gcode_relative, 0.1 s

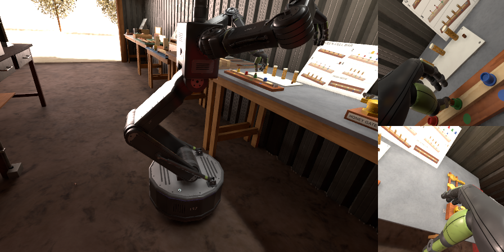R 407 -276 1095, 0 0 -100, 100 0 0, 96, tips 15 -12 123, 21 106 124, 4 106 125, -13 107 122, -28 104 102. L 458 111 907, 16 27 -95, -97 -16 -20, 18, tips 15 -30 125, 24 -64 125, 6 -63 125, -10 -41 66, -21 -39 60. Base. Camera -242 -1052 1132, 20 87 -45, 98 -20 5

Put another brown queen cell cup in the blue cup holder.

T1 G91 G1 X0.3 Y0.0 Z-0.1
T2 G91 G1 X19.4 Y-6.5 Z0.2 A-0.4 B0.4 C-0.8 S19.0
